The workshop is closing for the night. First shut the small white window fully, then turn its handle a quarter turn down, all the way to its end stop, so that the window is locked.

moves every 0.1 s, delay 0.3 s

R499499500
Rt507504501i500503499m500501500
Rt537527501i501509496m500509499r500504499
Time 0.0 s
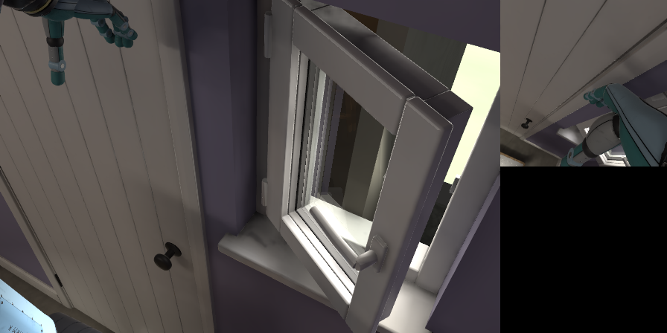C546 R435613415500600500551500586096t515488623i521606624m504606625r487607622l472604602e398635336

R500500499t558557487i503525486m500522495r499513495l497504497
Rt551582467i505530479m500539482r497528485l494509493
Rt511588453i505530475m500535479r496531480l490516486
Rt486562464i503516485m501522484r496522484l491516485
Ri501505495m501507493r498509492l494508492
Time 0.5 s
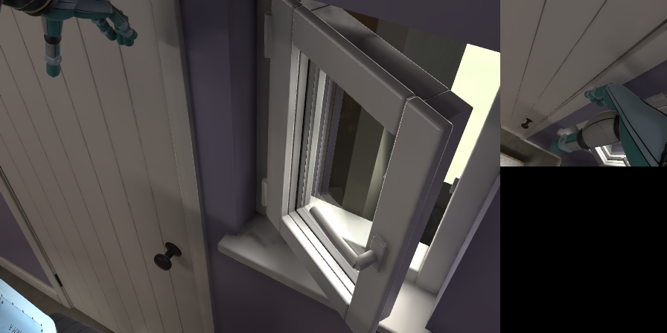C546 R435613415500600500551500586082t564525619i523621617m504622623r487615619l471605602e398635336

Rt488509496i500498502m500501500l497503496
Rt496502499i499480512m500488509r500495504l499500499
R499499500t501498501i497459511m500464516r502477513l501492504
Rt504496503i497449501m500444509r503453512l504473508
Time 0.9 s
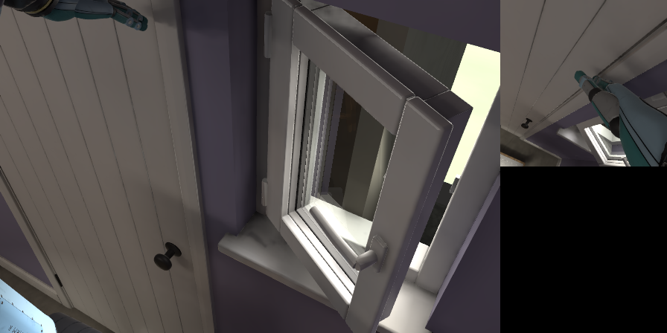C546 R436613415500600500551500586031t562600577i526640601m505651604r483642601l462618591e398635336

Rt505495503i498462492m500452499r503450503l506458502
Rt504497501m500469491r502463494l505464496
Rt502499500i500494496
Rt500499501r500493496l501494497
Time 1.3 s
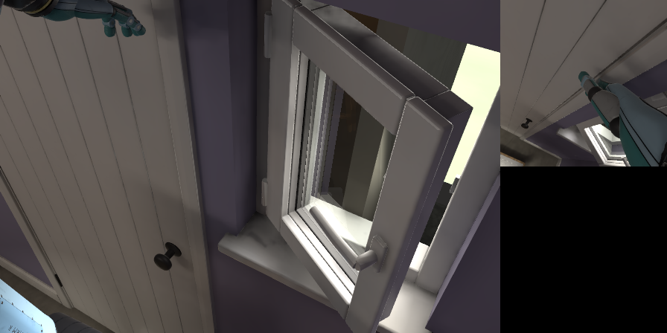C546 R436613415500600500551500586000t561599578i524599614m504615620r485617614l463607598e398635336

Rr500497497l501497497
R503498497501502500500r500498498
R509495494502504500500l500498498
R520491490503508500500
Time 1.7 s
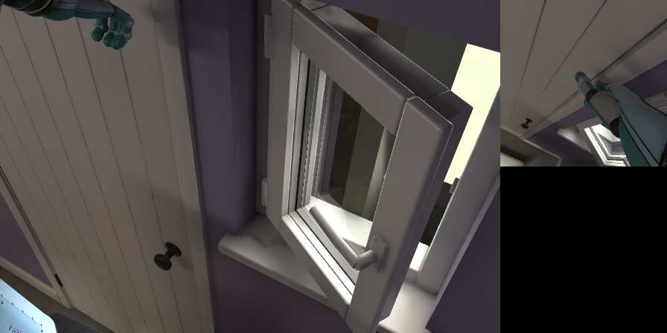C546 R435613415500600500551500586000t565596579i523581605m504584611r487580608l468571594e398635336

R530487486505511500500
R542485482507516499500
R552483478508519497500
R560482476509522494500
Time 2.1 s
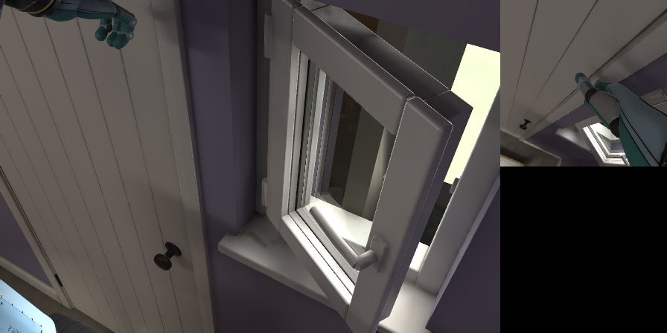C546 R438612414500600502554499584000t564595580i523580605m505584611r487579606l469569591e398635336

R564483476510523491500
R565484475510524488500
R565485475510524486500
R565486474510525485500
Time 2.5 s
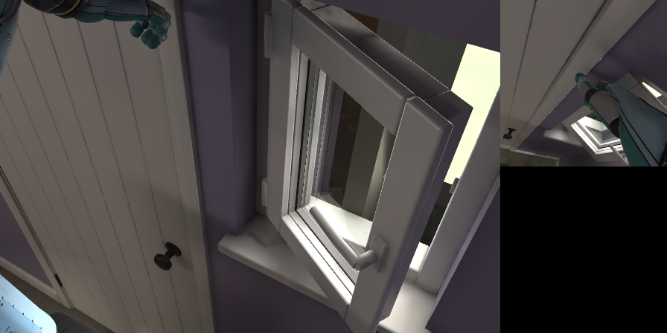C546 R454607408503599510569491572000t564595580i523580605m504584611r487579606l469569591e399634338

R564486473510525484500
R563487470511526484500
R562488468511526483500
R561488466513526482500
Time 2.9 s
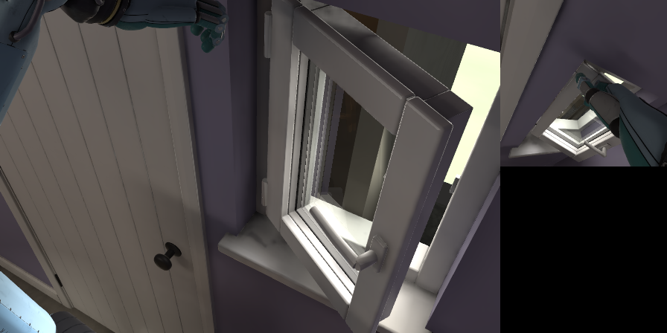C546 R475602401520596518583474550000t564595580i523580605m504584611r487579606l469569591e399634339

R560489464514526481500
R557491461515526481500
R555493458517525480500
R553496455519523479500
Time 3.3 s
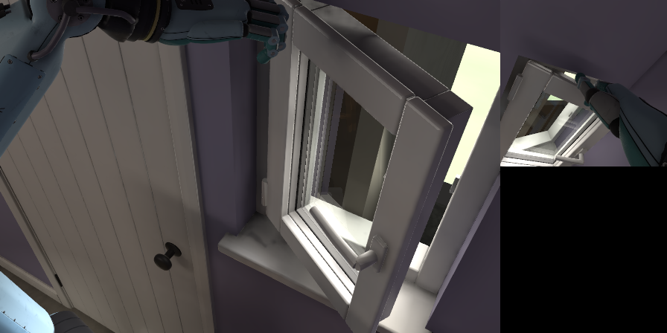C546 R500597390544587521586452516000t564595580i523580605m504584611r487579606l469569591e396634340

R551500452520520479500
R548508449521517479500
R545517447521512479500
R539530449519506480500
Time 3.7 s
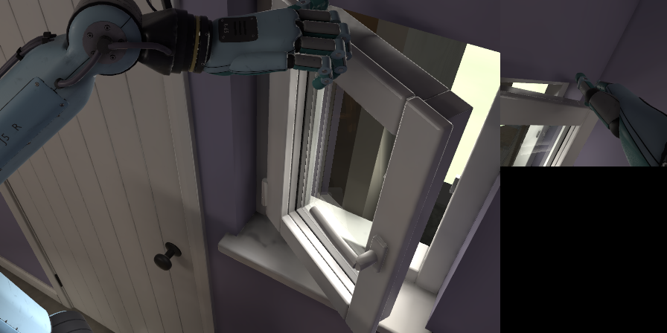C546 R516594378564574521577437487000t564595580i523580605m504584611r487579606l469569591e393635342

R532543454514500481500
R522556465507494484500
R512565478498490485500
R501569494490487486500e494500517
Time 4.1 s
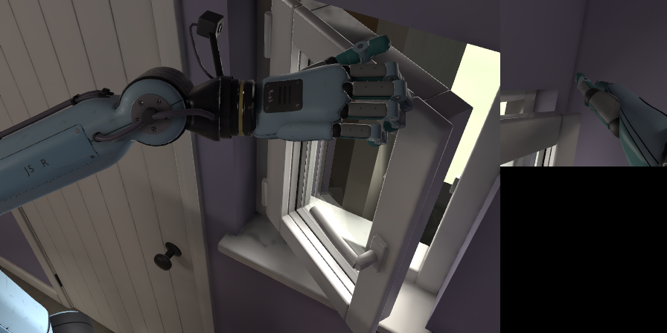C546 R534599360583550525555428459000t564595580i523580605m504584611r487579606l469569591e389635347

R492570508483486485500e496500516
R485567521479485485500
R481564530477485484500
R478560536478484485500
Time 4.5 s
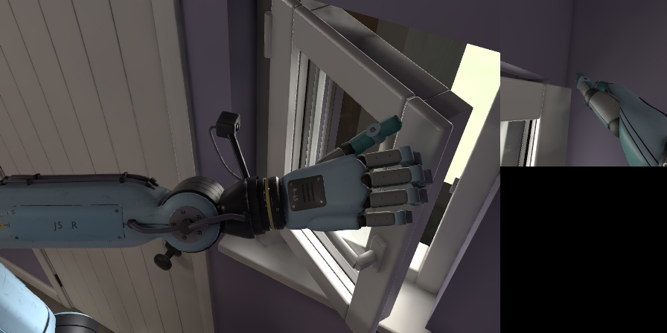C546 R539619354587536533547418467000t564595580i523580605m504584611r487579606l469569591e387635352

R477557540480483487500
R478552540484483490500
R480545537489483494500
R484536530493485497500
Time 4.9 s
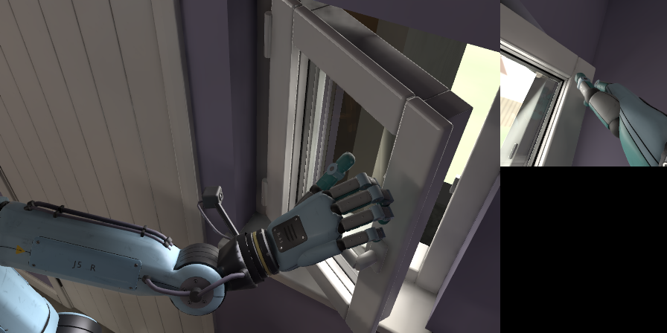C546 R534638361587530538536407491000t564595580i523580605m504584611r487579606l469569591e387635354

R487527523496487500500
R492518516497491501500
hold
hold
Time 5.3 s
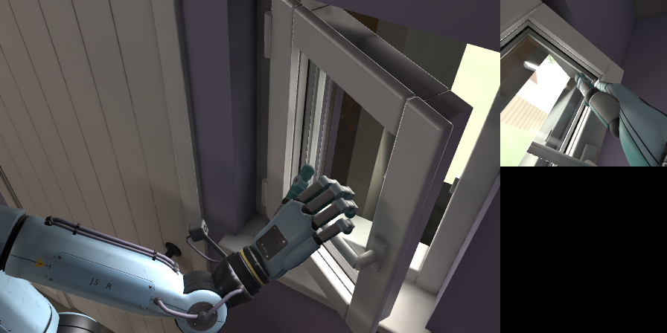C546 R527653373582529549527404511000t564595580i523580605m504584611r487579606l469569591e390634353

R499500501500499500500
hold
R499499500
R500500501
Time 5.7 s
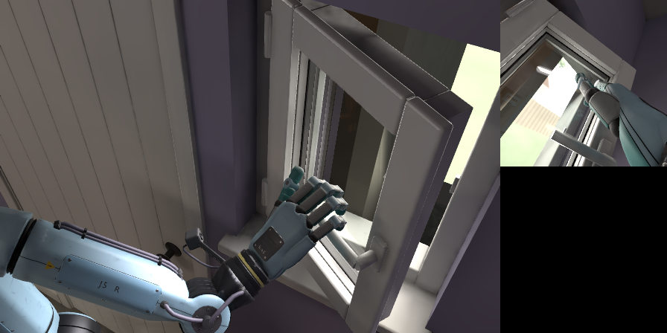C546 R525658378578531554527405515000t564595580i523580605m504584611r487579606l469569591e392634353

R502505504
R506512509
R511521514
R515528517
R515534517
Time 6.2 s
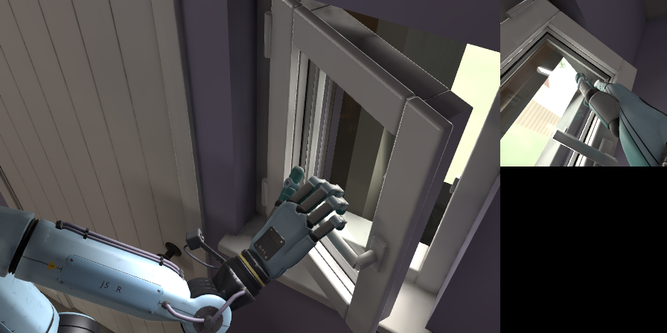C546 R526659379578531555527405515000t564595580i523580605m504584611r487579606l469569591e393634353

R513537514
R506534508
R501527503
R498516500
